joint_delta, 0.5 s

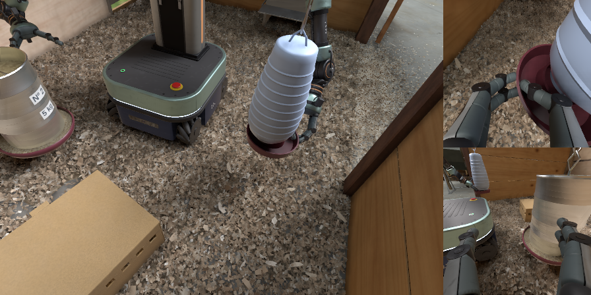R joints -21 41 48 -44 92 127, 245 -391 326, 41 89 -19, 91 -41 6, 126, tips 0 -75 146, 12 74 147, -12 74 147. L joints -43 43 56 3 35 147, 193 590 230, 77 0 -64, 19 -96 22, 0, tips 0 13 143, 12 -7 147, -12 -1 139. Torso joints 300. Camera 817 533 825, -62 -20 -76, -37 93 6

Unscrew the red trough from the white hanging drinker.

R501500499500501500500 L611440354369550550500t500485492i500506498m500513492
